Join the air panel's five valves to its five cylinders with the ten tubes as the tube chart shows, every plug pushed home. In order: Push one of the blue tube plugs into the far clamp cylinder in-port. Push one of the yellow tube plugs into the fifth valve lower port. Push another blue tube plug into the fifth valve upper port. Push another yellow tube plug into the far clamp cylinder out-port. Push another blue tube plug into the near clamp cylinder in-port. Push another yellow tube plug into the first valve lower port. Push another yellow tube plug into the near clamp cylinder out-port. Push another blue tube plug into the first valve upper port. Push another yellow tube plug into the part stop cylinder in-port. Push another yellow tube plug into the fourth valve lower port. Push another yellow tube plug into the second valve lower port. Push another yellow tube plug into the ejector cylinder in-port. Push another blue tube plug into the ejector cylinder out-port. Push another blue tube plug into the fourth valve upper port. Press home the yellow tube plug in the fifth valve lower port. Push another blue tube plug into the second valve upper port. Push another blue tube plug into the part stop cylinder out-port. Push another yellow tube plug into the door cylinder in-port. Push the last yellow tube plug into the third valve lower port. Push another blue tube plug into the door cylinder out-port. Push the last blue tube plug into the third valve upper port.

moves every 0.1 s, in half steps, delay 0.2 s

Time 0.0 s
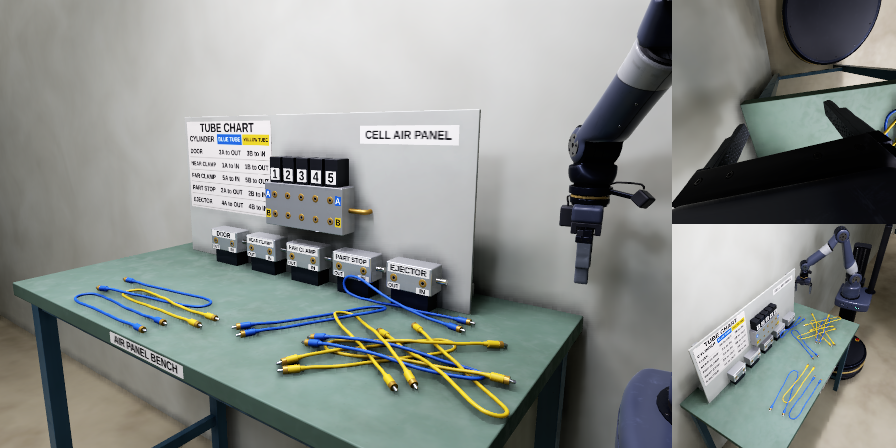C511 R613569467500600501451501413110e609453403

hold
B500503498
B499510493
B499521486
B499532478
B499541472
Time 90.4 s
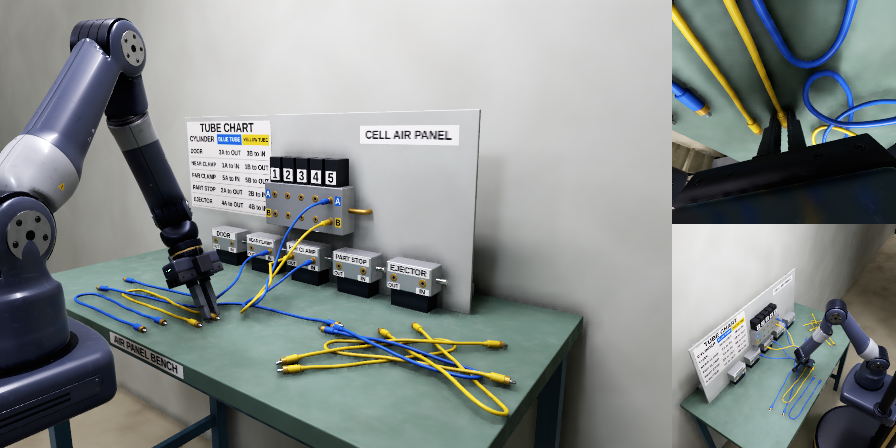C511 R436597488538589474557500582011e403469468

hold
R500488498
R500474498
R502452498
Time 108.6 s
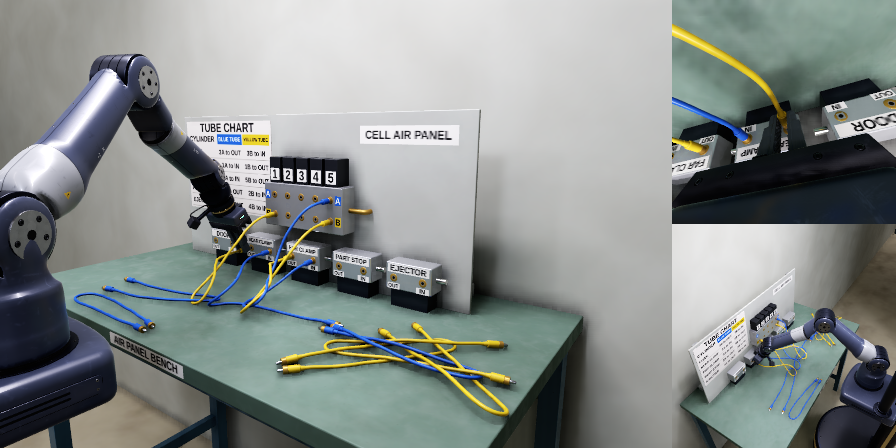C511 R439582569528589537420500560012e404482480

R514498515
R514498515
hold
hold
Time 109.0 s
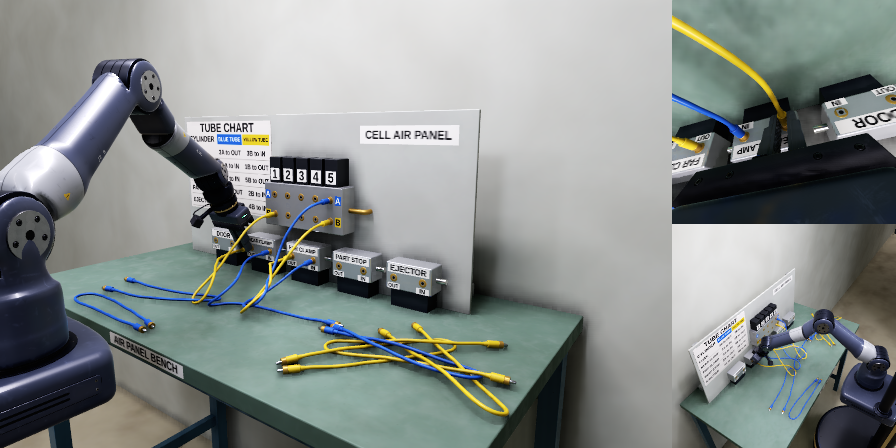C511 R440582571527589537420500560012e405483481

hold
R502498500
R497498494
R497498492
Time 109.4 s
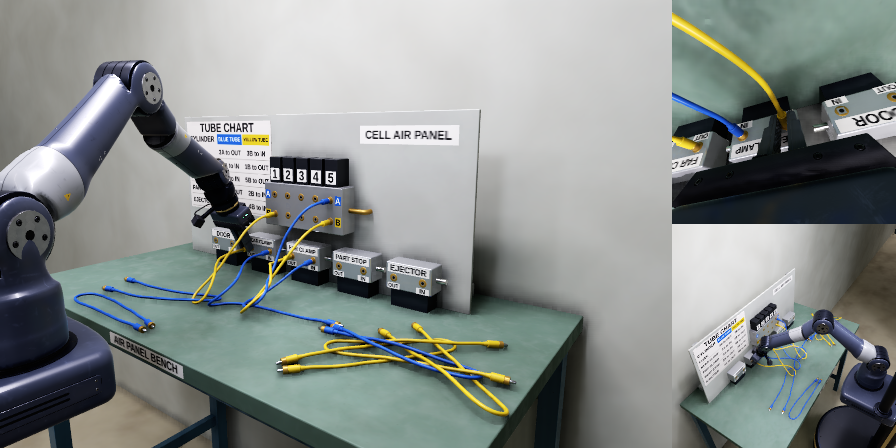C511 R440582571527589537420500560012e405484481

hold
hold
R499498494498500500516
R500496496
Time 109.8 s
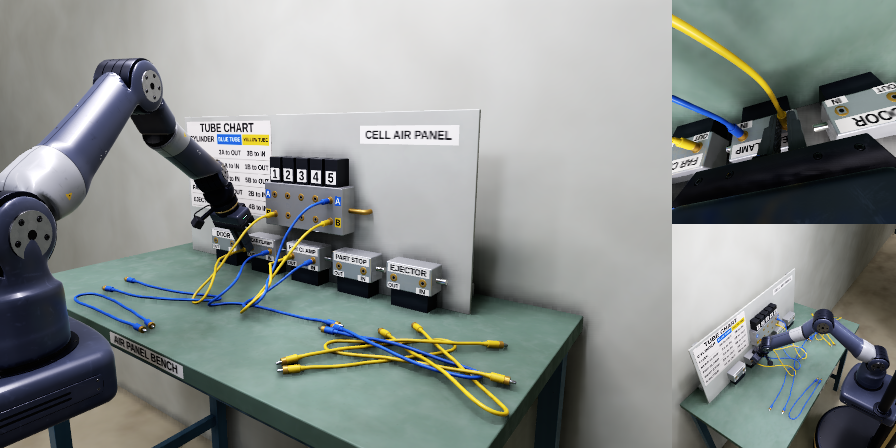C511 R440582571528588538420499560012e405483481

R497488494500500500500
R495478488
R490464483
R488456479
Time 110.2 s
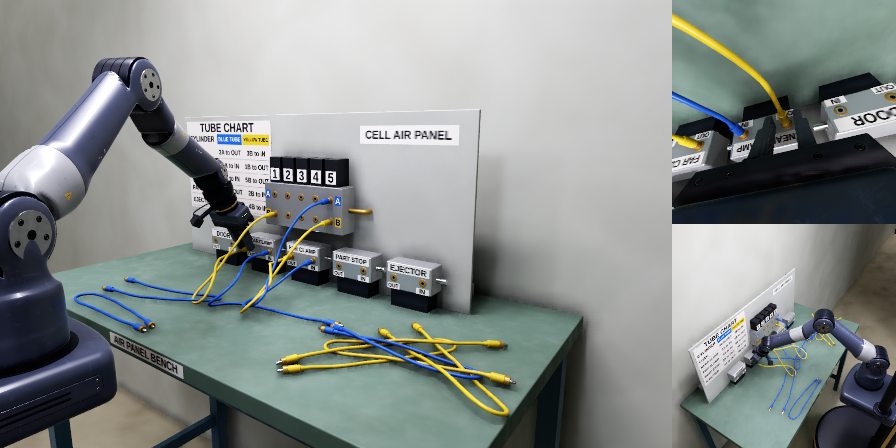C511 R440581571528588538420500560028e405482480

R488460481
R490470485
R495486490
hold
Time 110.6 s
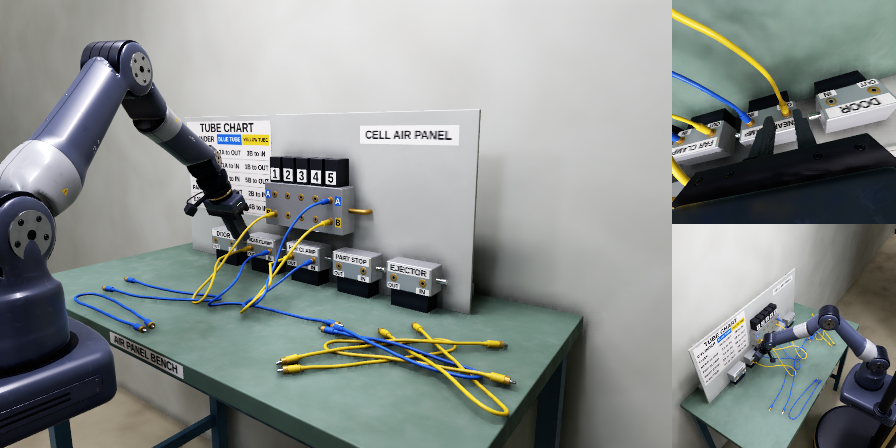C511 R437573567528588538420500560028e403476476

R500498498
hold
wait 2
R499490494
R497482490
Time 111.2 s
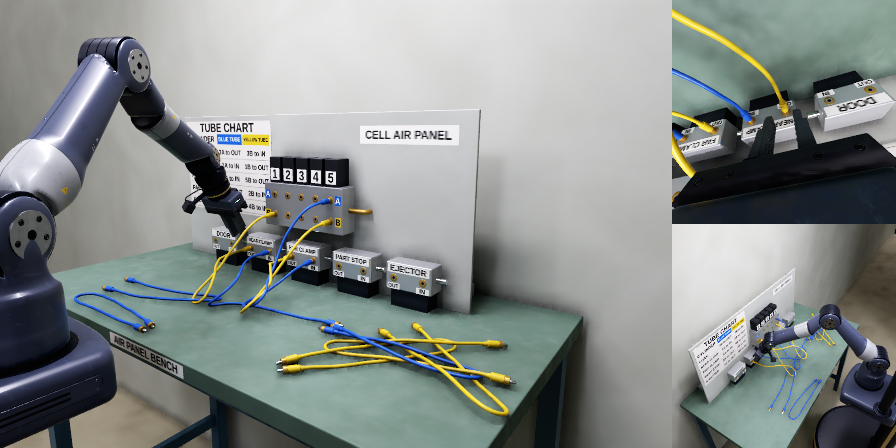C511 R437572567528588538420500560028e402475475

R494468483500502500500
R495456474500506500500
R507444457500514500500
R524440441500524500500
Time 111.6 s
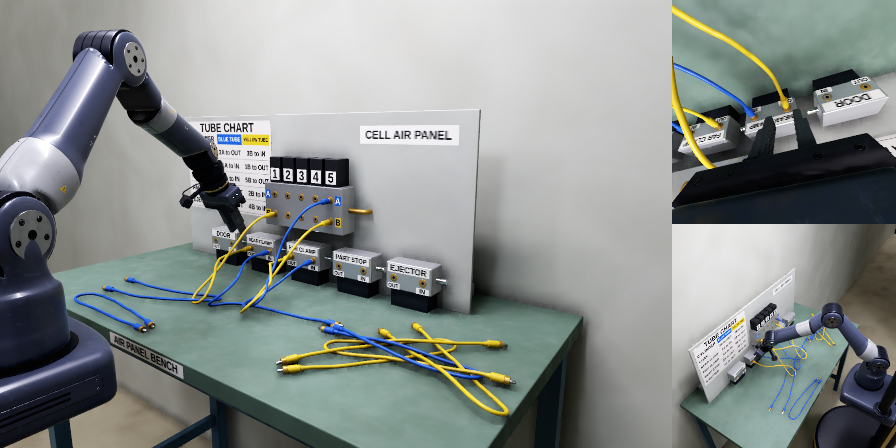C511 R436567564529588537421500561028e402472473

R546444425500536500500
R563450413500546500500
R574458404498554500500
R578466399498556502500
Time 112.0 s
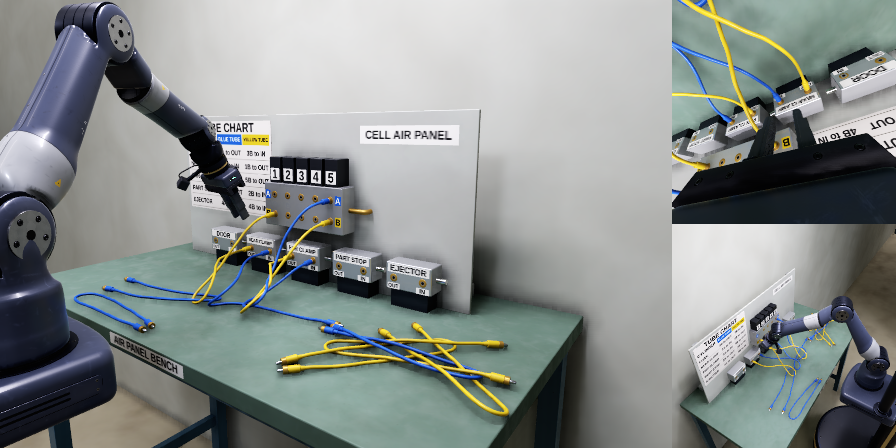C511 R442555551536588531436500576028e401464463

R579472397498558500500
R579474395498558500500
R575476397500556500500
R577476397500558500500
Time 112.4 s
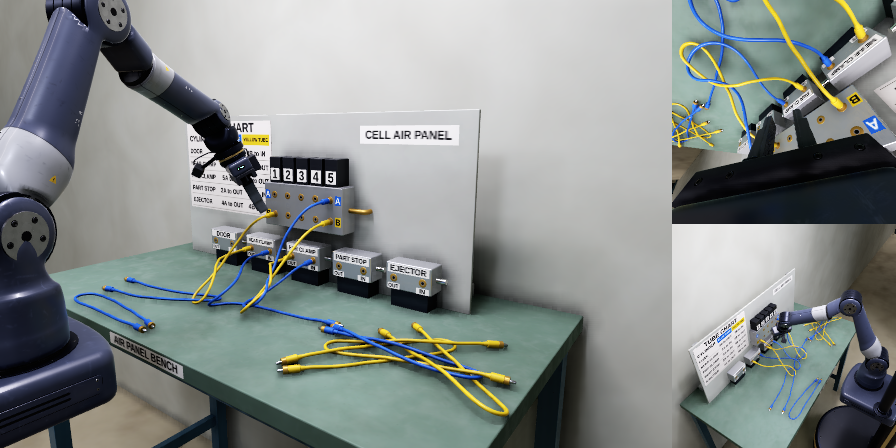C511 R459548530544589513472500596028e403458453

R577484397498558500500
R574494400498556500500
R570514402498552500500
R568534406500546500500
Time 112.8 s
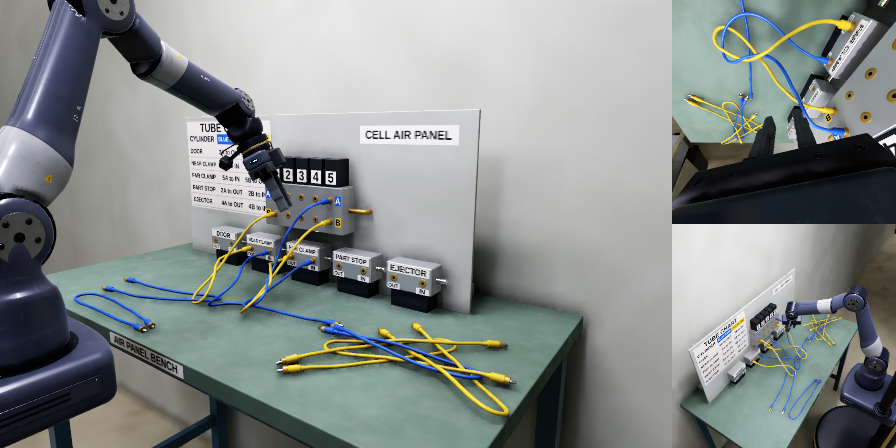C511 R476544507545589494515499599028e408455447

R563554415500534500500
R560568419498526500500
R549580432500514500500
R540590445500506500500
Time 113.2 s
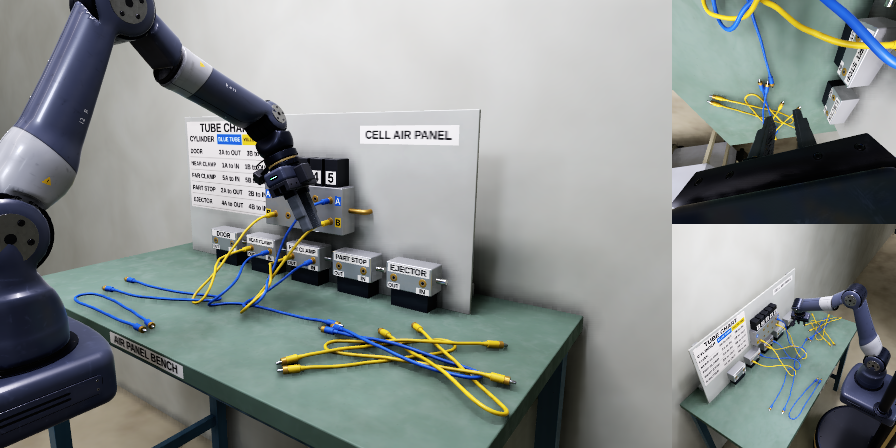C511 R490553488540589480544500590028e416457445

R526600463
R514600480
R503588492
R500574496
